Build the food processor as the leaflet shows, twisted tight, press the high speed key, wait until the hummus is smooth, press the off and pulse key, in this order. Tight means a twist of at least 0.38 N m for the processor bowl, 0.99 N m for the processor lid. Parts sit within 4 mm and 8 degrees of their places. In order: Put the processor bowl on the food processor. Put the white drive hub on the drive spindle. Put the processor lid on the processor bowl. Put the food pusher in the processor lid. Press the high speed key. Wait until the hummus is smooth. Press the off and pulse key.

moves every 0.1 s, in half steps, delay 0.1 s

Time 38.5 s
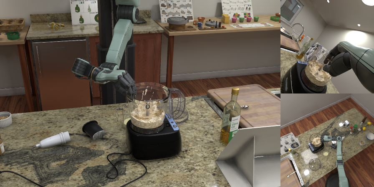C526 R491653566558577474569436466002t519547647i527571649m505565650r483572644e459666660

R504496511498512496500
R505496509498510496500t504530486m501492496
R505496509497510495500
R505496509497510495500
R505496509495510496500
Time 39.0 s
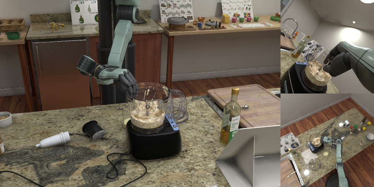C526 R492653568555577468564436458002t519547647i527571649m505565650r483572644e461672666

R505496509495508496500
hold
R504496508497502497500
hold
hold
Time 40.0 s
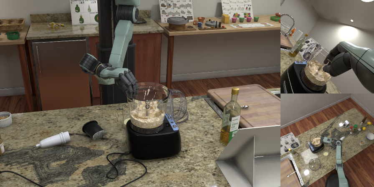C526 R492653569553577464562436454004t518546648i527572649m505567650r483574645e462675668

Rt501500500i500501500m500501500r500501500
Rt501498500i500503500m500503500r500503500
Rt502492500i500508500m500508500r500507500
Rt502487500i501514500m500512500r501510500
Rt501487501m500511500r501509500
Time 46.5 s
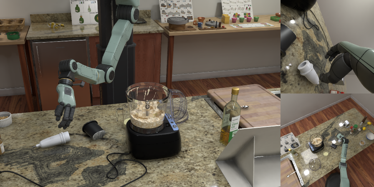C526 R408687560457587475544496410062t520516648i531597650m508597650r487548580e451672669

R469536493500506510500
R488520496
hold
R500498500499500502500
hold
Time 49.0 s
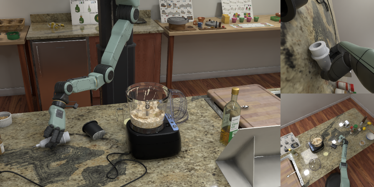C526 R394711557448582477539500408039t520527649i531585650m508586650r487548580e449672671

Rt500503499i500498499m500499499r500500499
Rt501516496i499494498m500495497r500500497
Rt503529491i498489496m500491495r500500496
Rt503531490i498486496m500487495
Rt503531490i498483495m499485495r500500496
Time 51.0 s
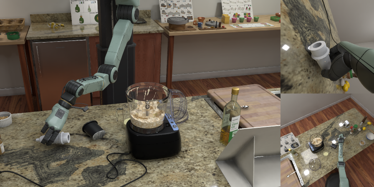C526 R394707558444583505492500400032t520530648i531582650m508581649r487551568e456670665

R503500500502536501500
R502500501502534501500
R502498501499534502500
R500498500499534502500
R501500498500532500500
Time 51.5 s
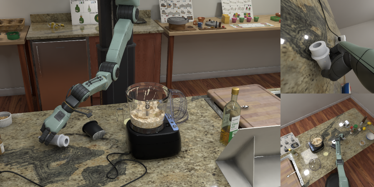C526 R395707559448583521462500407032t520530648i531582650m508581649r487551568e459663657

R501502498502526501500
R502508501502520501500
R502514501500512500500
R502516501
R502510501
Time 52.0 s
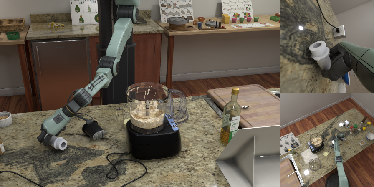C526 R395709559455582534440500420032t520530648i531582650m508581649r487551568e459652649

hold
hold
R500500500
Rt503523494i498487497m500489497
Rt501508498i499496499m500496499
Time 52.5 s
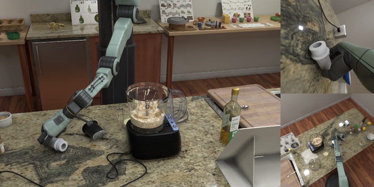C526 R395711559455582534440500420032t520530648i531582650m508581649r487551568e459652649

Rt500499500i500501500m500501500
hold
Ri500501500m500501500
R500500500t500500499m500501500
Rt500498500i500503500m500503500
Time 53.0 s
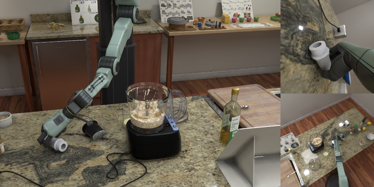C526 R395711559455582534440500420036t520528649i531584650m508583650r487551568e459652649

Rt500494500i500507500m500507500r500499503
Rt500490501i500509500m500510500r500498507
Rt500491500i500508500m500509500r500497508
Rt500495500r500498508
hold
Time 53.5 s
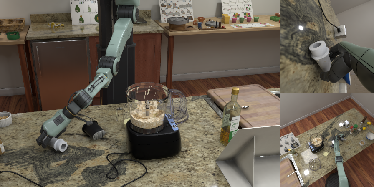C526 R395711559455582534440500420055t520519649i531593650m508593650r487549574e459652649

Rr500500503
Rr500500502
R500496500
R500478500
R499460502498500496500
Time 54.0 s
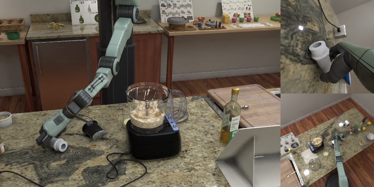C526 R395711559455582534440500420058t520518649i531594650m508595650r487548579e459652649

R495458503492500488500
R490466510485500480500
R484478513482500475500
R484488510480500471500
R484492510478502469500
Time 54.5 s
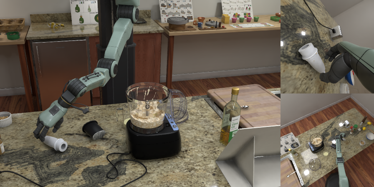C526 R394702560466591525440500420058t520518649i531594650m508595650r487548580e456657654

R486492511480502471500
R484492513480500471500
R486492511477500471500
R484494513477500471500
R484494513478500469500
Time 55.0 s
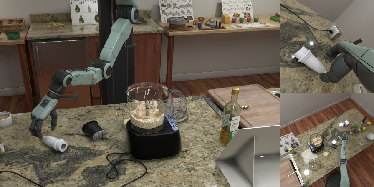C526 R391700562492600505440500420058t520518649i531594650m508595650r487548580e447662661

R484492510478500469500
R484494510480500471500
R484496513480500471500
R484496513477502471500
R486496511477502471500
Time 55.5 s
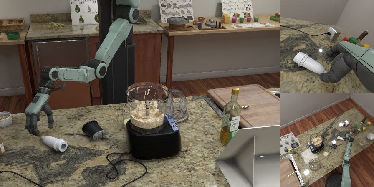C526 R388698565520597486440500420058t520518649i531594650m508595650r487548580e438664668

R486496511478500469500
R486496511478500469500
R484496510477500471500
R486498511479500472500
R488498511480500474500
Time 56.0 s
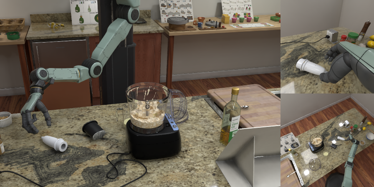C526 R385696567545583466440500420058t520518649i531594650m508595650r487548580e431665675

R491498508485500480500
R493498505490500487500
R496498502494500492500
hold
hold
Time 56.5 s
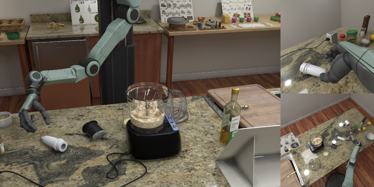C526 R383695568558569457440500420058t520518649i531594650m508595650r487548580e427665679

hold
hold
R511524493
R520546488502502501500
R524558486
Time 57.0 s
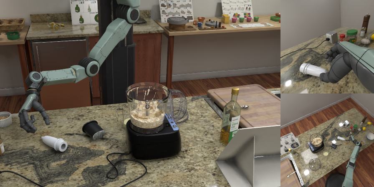C526 R384697568558569457440500420058t520518649i531594650m508595650r487548580e428665679

R521556486
R517548488
R512534492
R505518497
hold
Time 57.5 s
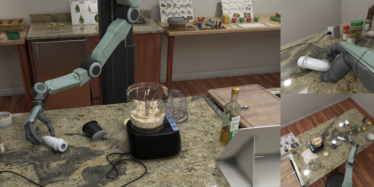C526 R389711564557570457440500420058t520518649i531594650m508595650r487548580e430666677

hold
Rt500504500i500496500m500497500
Rt500507500i500493500m500493500
Rt500510500i500490500m500490500
Rt500511500i500489500m500488500
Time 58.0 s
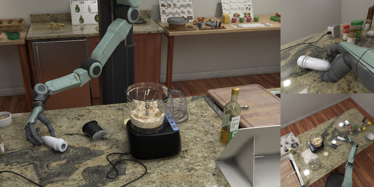C526 R389711564557570456439500420053t520521649i531591650m508594650r487548580e431666677

Rt500510500i500489500m500488500
Rt500509500i500492500m500488500
Rt500502499i499496499m499499499
Rt501514496i498491497m499498498r500501497
Rt502526491i497485495m499494496r500500496
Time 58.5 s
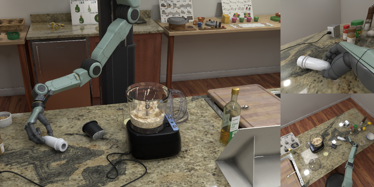C526 R389711564557570456439500420031t520530649i532581651m509579650r487548580e431666677

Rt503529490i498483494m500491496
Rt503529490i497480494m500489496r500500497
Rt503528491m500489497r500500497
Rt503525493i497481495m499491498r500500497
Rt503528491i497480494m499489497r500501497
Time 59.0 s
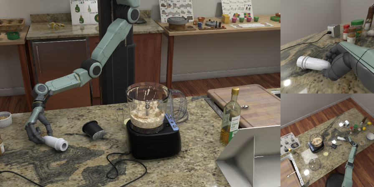C526 R389711564557570457439500420028t519533648i531581650m508579648r487549574e431667677

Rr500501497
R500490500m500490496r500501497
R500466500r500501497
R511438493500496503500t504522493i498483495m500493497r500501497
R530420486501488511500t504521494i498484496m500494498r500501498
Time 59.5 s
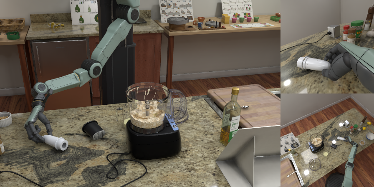C526 R389708564557570457439500420028t519533648i531581650m508578649r487550570e431667678

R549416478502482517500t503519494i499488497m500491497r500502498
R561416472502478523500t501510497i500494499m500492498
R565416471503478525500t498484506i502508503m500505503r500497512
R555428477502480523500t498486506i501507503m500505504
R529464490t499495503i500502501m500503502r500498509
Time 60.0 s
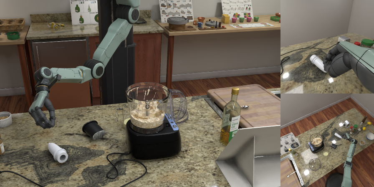C526 R402686558550580466453492412000t521552643i530567648m508568646r487551569e435665672

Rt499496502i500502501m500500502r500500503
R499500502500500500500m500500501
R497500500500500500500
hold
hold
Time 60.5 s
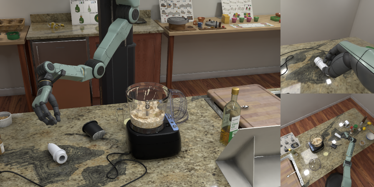C526 R405682557547583469458491410014t520540649i531573650m508573650r487548579e436664670

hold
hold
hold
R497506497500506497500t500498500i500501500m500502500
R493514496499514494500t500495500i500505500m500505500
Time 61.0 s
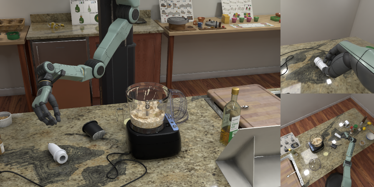C526 R405682557547583469458491410014t519539649i531573650m508573650r487548579e436664670

R491520495498520493500t500492500i500508500m500508500
R487520494498524493500t500490500i500511500m500510500
R487524494499526492500t500489500i500511500m500511500
R487524494499526492500t500488500i500511500m500511500
R489524494499526492500t500489500i500510500m500511500
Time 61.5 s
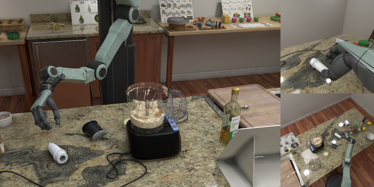C526 R402687555546579460441493420037t519529649i531584650m508584650r487548579e439668672

R489522494498526490500m500507500
R488522493498526490500
R488522493499524492500
R491518495499520494500
R493512496500514497500
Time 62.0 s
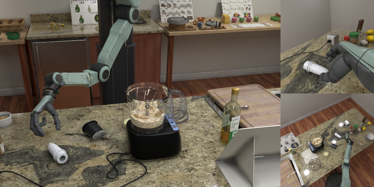C526 R398693553542574448423499436057t519518649i531594650m508595650r487548579e443672674

hold
R500502500500502500500
hold
hold
R506524492
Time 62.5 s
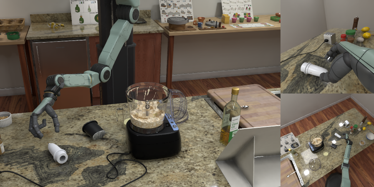C526 R397695553540574445419500441057t519518649i531594650m508595650r487548579e444673674

R513548485
R515560481
R512556482
R510546488
R508534491
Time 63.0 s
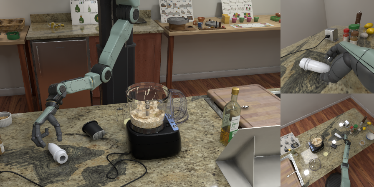C526 R400706549540574446419500441058t519518649i531594650m508595650r487548579e445672673

R505518494
hold
hold
hold
Rt500506500i500496500m500497500
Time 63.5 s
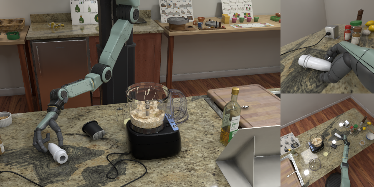C526 R401711547540574445419500441057t519518649i531594650m508595650r487548579e446672672

Rt500510500i500493500m500493500
Rt500512500i500490500m500490500
Rt500512500i500489500m500489500
Rt500511500i500489500m500489500
Rt500503500i500495500m500488500
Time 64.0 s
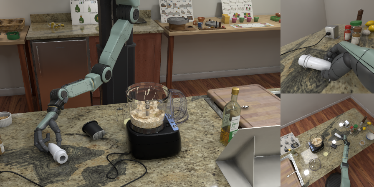C526 R401711547540574445419500441036t519530649i531584650m508585650r487548579e446672672

Rt501505498i499496499m500498499
Rt502519494i499491497m500495496r500501498
Rt503532490i498487496m499491495r500500496
Rt503533489i498484495m499487495
Rt503529491m499487496r500500497
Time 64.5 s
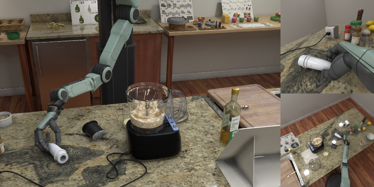C526 R401711547540574445419500441031t519532648i531582650m508581649r487549577e446672672

Rt503521494i498487497m500490497r500500497
Rr500500497
Rt503522494r500501497
Rr500501497
R500486500
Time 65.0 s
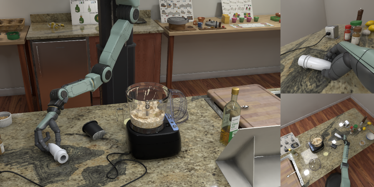C526 R401711547540574445419500441031t519532648i531582650m508581650r487549572e446672672

R500462500r500501497
R511440496502496504500
R533424488504488511500
R551418482506482521500t503525493i499485496m499489496r500501498
R558420480507480526500t504528491i498484495m499487495r500502499
